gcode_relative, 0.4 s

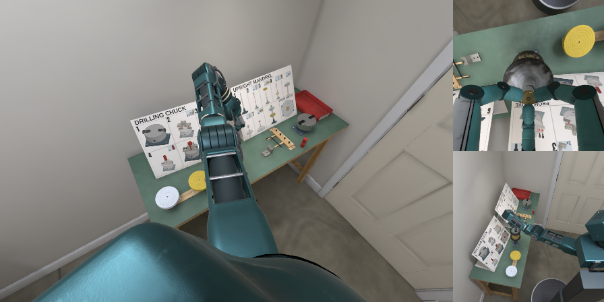R 455 438 266, 0 0 -100, -62 79 0, 19, tips 0 -17 137, 15 9 137, -16 9 137. Base. Head 46 52. Camera 82 54 825, 42 44 -79, 72 -69 0

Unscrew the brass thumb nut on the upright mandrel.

G91 G1 X-0.5 Y-0.6 Z0.3 A0.1 B0.0 C30.8 S3.0
M100 (thumb) 0.0 1.6 -0.8
M100 (index) -0.5 -0.3 -0.6
M100 (middle) 0.7 -0.4 -0.6
